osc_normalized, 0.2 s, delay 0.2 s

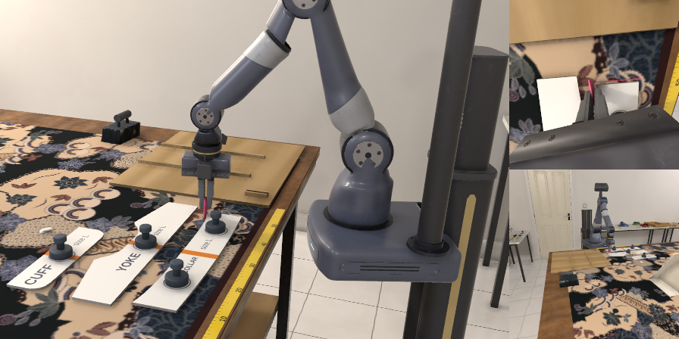R 421 -44 36, 0 -1 -100, -100 9 0, 6. Base. Camera 381 1291 614, -5 -94 -35, -100 4 4

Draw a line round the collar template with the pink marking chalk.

[0.006, 0.065, -0.001, 0.000, -0.003, -0.050, 0.90, 0.000, 0.000, 0.000]
